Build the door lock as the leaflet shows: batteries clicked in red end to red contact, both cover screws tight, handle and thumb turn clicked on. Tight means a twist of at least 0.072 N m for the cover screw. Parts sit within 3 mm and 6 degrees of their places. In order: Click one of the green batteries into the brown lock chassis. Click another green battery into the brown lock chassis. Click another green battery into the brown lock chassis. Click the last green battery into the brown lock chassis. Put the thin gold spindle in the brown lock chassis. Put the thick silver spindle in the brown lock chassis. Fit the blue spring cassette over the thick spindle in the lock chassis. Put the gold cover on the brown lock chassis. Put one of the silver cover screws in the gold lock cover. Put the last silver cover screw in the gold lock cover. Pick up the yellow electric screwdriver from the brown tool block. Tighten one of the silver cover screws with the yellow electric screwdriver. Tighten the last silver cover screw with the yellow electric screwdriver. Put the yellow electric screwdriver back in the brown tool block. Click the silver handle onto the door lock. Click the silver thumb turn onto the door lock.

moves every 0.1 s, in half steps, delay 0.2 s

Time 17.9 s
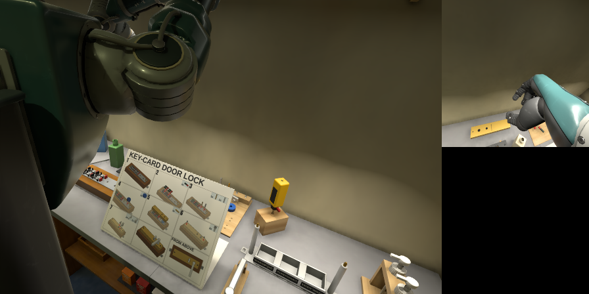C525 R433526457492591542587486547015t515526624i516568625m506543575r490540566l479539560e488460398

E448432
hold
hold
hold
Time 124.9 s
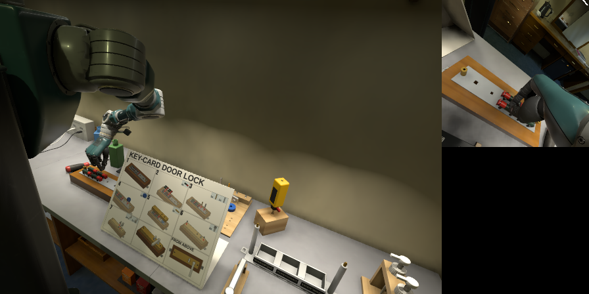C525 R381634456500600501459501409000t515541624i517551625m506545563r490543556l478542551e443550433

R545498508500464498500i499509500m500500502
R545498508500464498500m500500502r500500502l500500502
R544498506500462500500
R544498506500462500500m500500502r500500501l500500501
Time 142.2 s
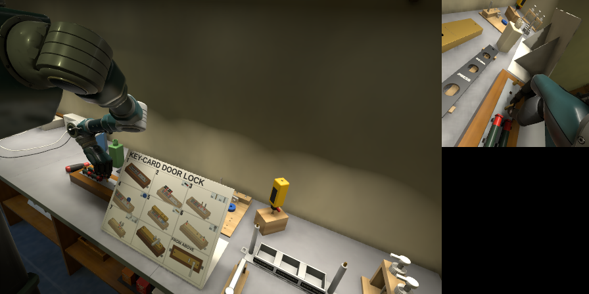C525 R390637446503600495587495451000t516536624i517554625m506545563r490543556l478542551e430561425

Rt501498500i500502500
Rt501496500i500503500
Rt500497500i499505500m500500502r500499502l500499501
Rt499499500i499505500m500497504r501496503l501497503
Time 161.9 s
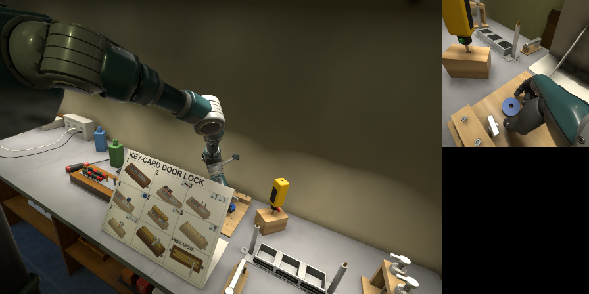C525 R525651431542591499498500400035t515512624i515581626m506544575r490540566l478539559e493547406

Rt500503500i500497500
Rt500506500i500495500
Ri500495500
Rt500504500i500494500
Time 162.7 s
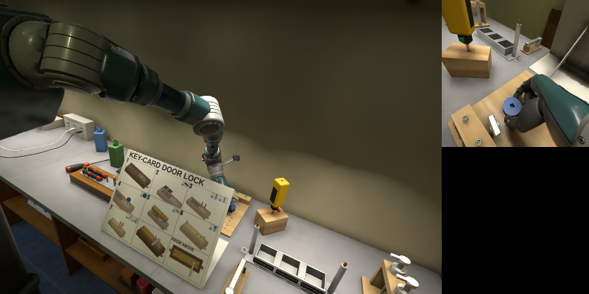C525 R526651431542591499498500400025t515519625i515573626m506544575r490540566l478539559e492547406

Rt500509498i501490497m500500497r500500497l500500497
Rt500512498i501488497l501500497
Rm500500497r500500497
Rt501513498i501489498m500500497r500500497l501501498
Rm500500497l501501498
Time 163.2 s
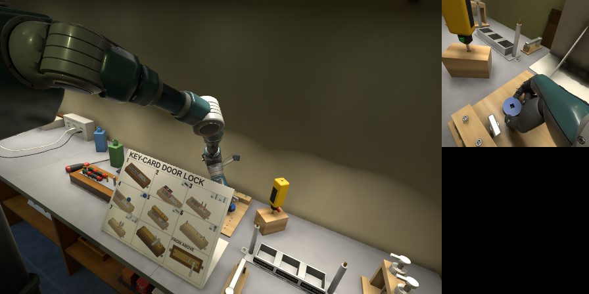C525 R526651431542591499498500400023t515519624i515571625m506544571r490540563l479539557e492547406

Rm500500497r500500497l500500498
Ri501488498m500500497l500500498
R498494497m500500497r500501497l500500498
R498476497
R499450498500496500500m500500497r500501498l500501498
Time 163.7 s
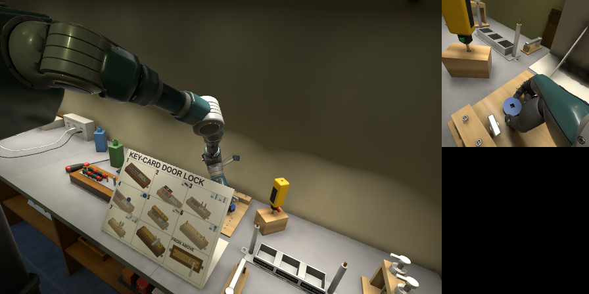C525 R526651431542591499498500400023t515520624i515572625m506544567r490540559l479540554e492547406

R498424497500488500500
R498408497500480500500e556432462
R498398497501476502500m500501499r499501499l500501499
R494394499499476503500
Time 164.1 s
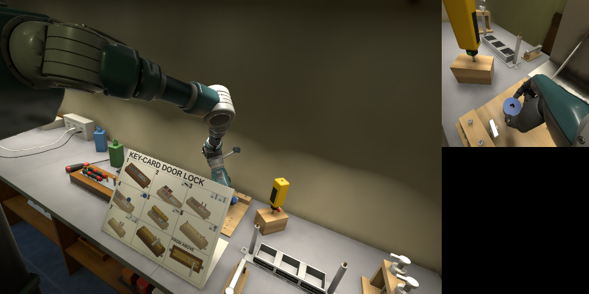C525 R526636431542591503507500400023t515520624i515571626m506544564r490541557l478541551e503534401

R478398507498476501500
R459408517499476498500
R437428531501482497500
R417450541500488500500
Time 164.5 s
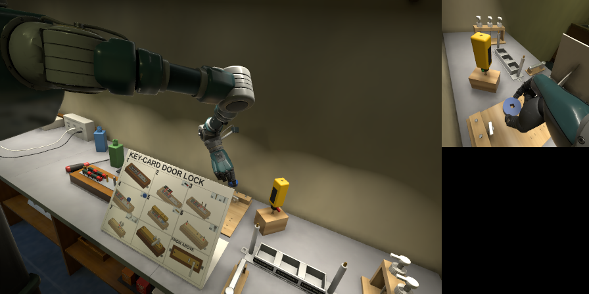C525 R523617432540591511524501403024t515520624i515571626m506545563r490542556l478542551e510523393

R405474549500494500500
R404490550
R403498548e452506569
R402500547e444502572
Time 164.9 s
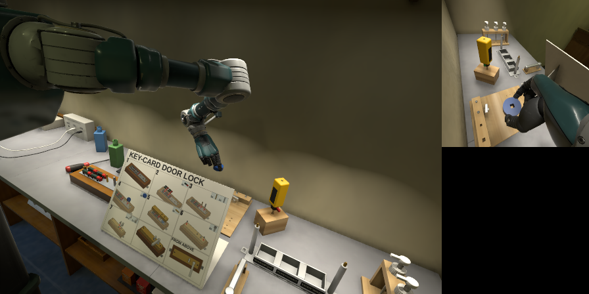C525 R503607443539591514531501405024t515520624i515571626m506545563r490542556l478542551e505520402

R402498547e438506570
R402498547
R403498548
R403500545
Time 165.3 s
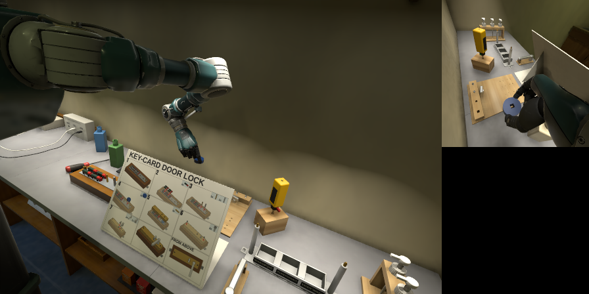C525 R484608452540591514531501405024t515520624i515571626m506545563r490542556l478542551e495520414

R403500545
R402498547
R400502540
R396506531
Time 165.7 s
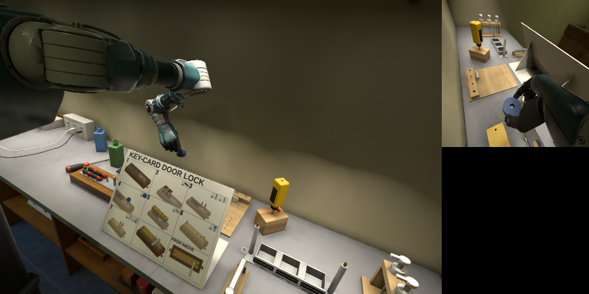C525 R463608463540591513531500405024t515520624i515571626m506545563r490542556l478542551e480524426

R396512512
R395516496
R400524474
R405528456
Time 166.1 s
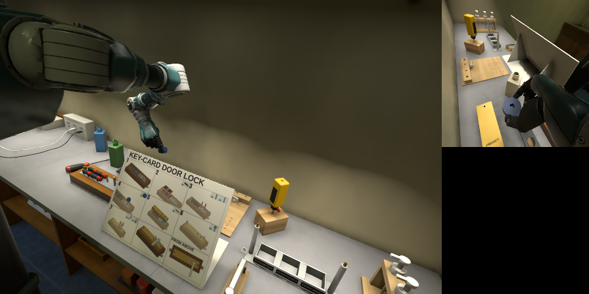C525 R438610468540591513531500405024t515520624i515571626m506545563r490542556l478542551e458531434

R414532444
R418534436
R421536432
R422534434
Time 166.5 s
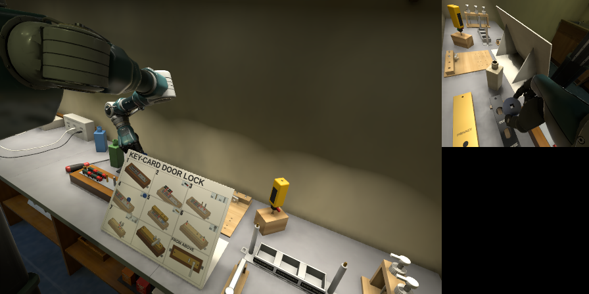C525 R422616459540591513531500405024t515520624i515571626m506545563r490542556l478542551e450536435

R428532439e459540488
R436528444e467554478
R451522458e477558475
R467514471e484542479
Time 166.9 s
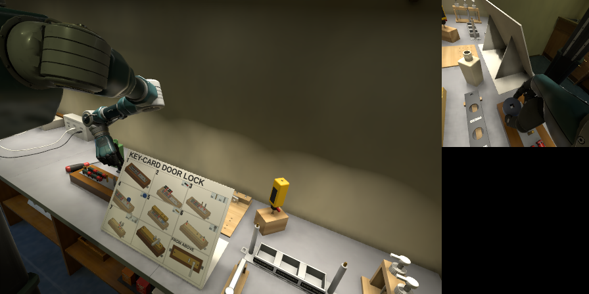C525 R406623445540591514531500405024t515520624i515571626m506545563r490542556l478542551e441544434

R484506486e494520490
hold
R499500498
Rt500512498r500501500
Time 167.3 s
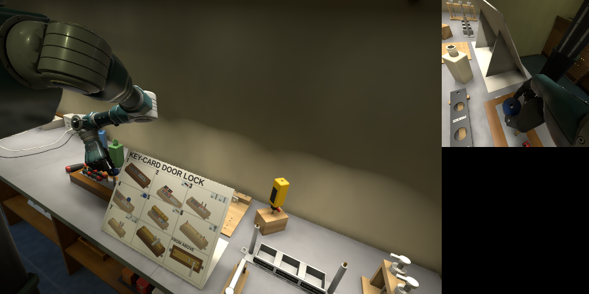C525 R400626440540591513531501405024t515520624i515571626m506545563r490542556l478542551e438553429

hold
R499504498
R499510498502498499500e497512492
R501512497e499514491
R500510496e499512491
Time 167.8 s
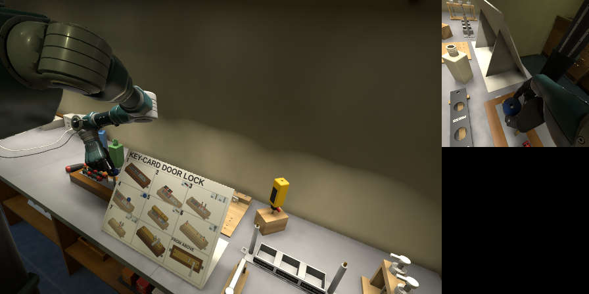C525 R400627440540591514531501405024t515520624i515571626m506545563r490543556l478542551e437554429

R499510498e497512492
R498510497e497512492
R499510498502500499500e497512492
R499508498e497512492
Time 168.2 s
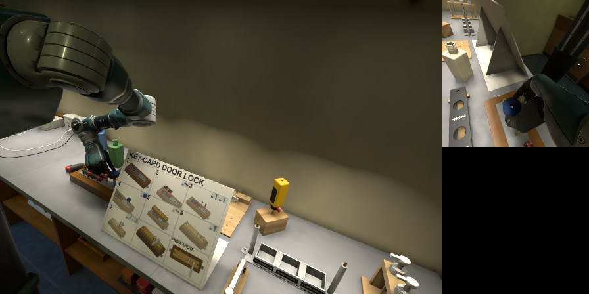C525 R400630440540591514532501405024t515520624i515571626m506545563r490543556l478542551e437557427

R498510497e496514491
R498510497e496514491
R499510498
R499510498
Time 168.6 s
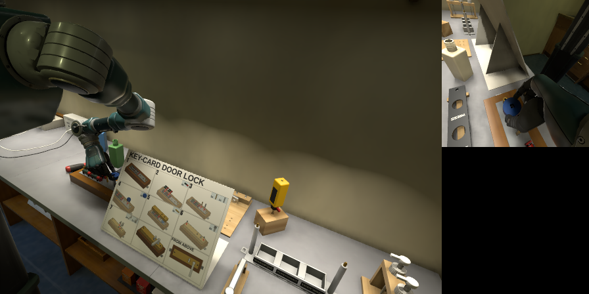C525 R400631440540590515532501405024t515520624i515571626m506545563r490543556l478542551e436559426

R499510498
R499510498
R499510498
R499510498
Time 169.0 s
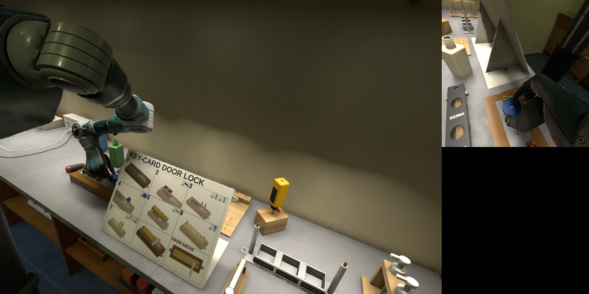C525 R400634440540590515532501405024t514520624i515571626m506545563r490543556l478542551e435561424

R499510498
R499510498
R499512498
R499512498
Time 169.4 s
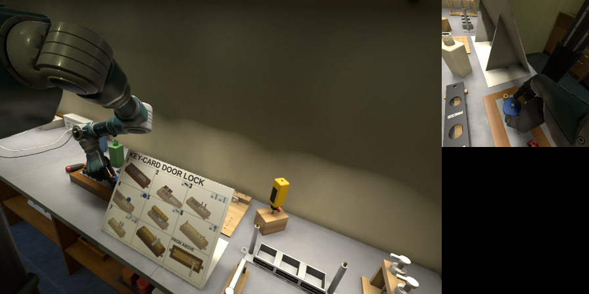C525 R400636440540590515532502405024t515520624i515571626m506545563r490543556l478542551e435561424

R498510497
R498510497e496512491
R499510498e497514488
R499510498e496510491
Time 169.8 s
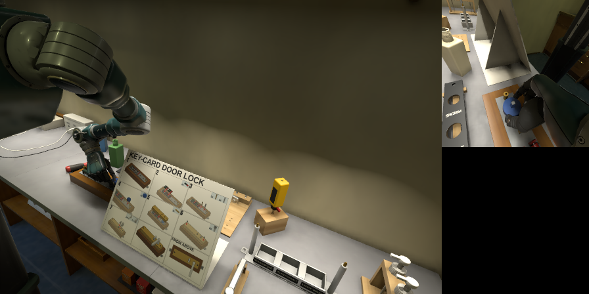C525 R400639440540590515532501405024t515520624i515571626m506545563r490543556l478542551e433562423

R499510498e496508493
R499508498e497506495
hold
hold
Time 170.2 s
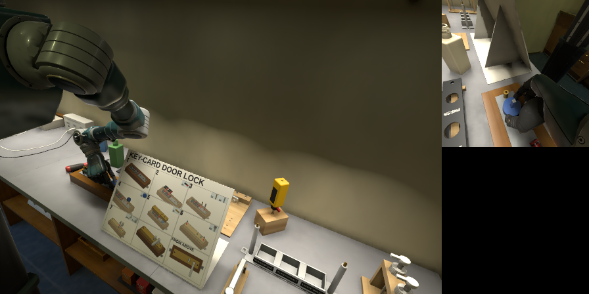C525 R400642440540590515532501405024t515520624i515571626m506545563r490543556l478542551e432565421

Rt500509499i501492499
Rt500503500i500498500
Rt500499500i500501500
Rt500499500i500501500
Rt500498500i500502500
Rt500498500i500502500
Rt500494500i500507500m500499502r500499502l500499501
Rt500496500i500505500m500499506l500498504
Rt500498500r500498506l501497504
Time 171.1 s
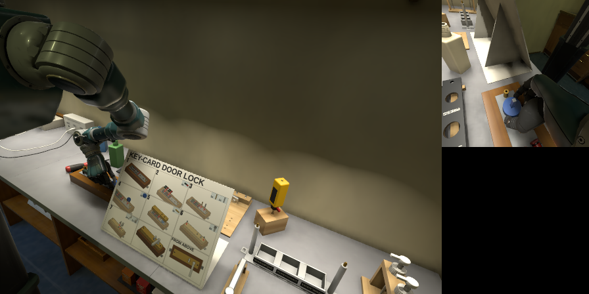C525 R400642440540590515532502405028t514517625i515575626m506545563r490543556l478542551e432565421

Rm500500506r500499504l501499505
R498496497m500500506
R495484496r500500502l500500503
R493472497498500501500r500500502
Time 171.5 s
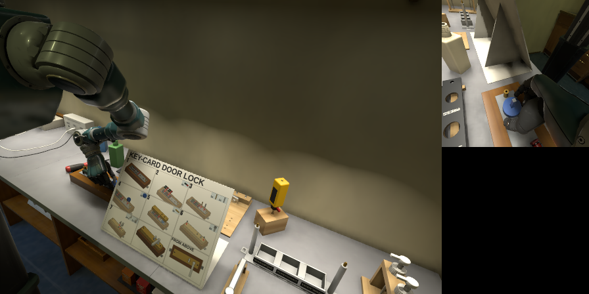C525 R400642440540590515532502405033t514513625i515579626m506544570r490541562l478539556e432565421

R492462498r500500502l500500502
R491460497r500500502
R492468495r500500502l501500501
R495480496
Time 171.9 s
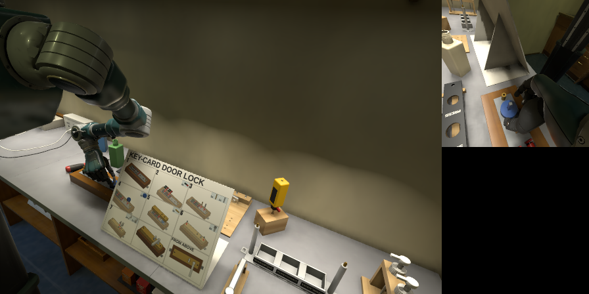C525 R398634440539591514532501405033t514514625i515579626m506544574r490541564l478539559e434563423

R498490497
R499496498
hold
hold
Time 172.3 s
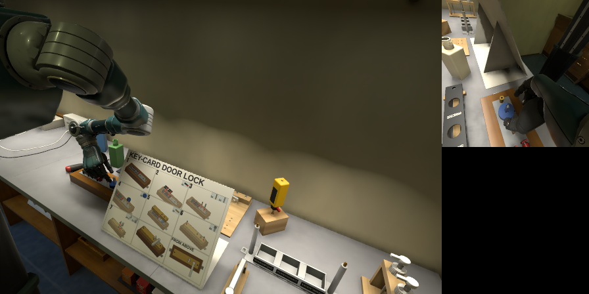C525 R398631439539591514532501405033t514514625i515579626m506544574r490541565l479539559e435563423

hold
Rt501497501i501505501m500500506r500499502
Rt500489501i503513501m499505524r500498515l501497506
Rt500481500i505521500m498528544r498509540l500502528
Rt500479498i505520498m497551543r496547553l496527546
Rt501485497i504513497m498556524r497561538l492557538
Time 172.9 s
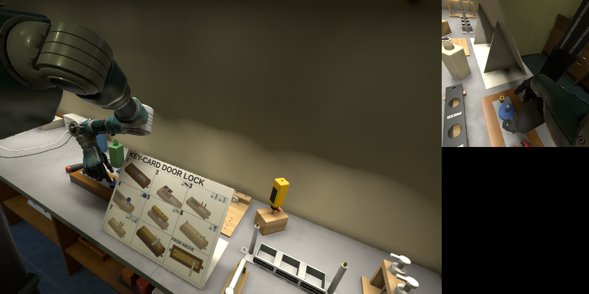C525 R398631439539591514532501405046t515506626i517589627m506545591r490538576l480537564e435563423

Rm501531506r498550514l493558514
Rt500497499m501516499r502524500
Rr501512498l500516494
Rm500504500
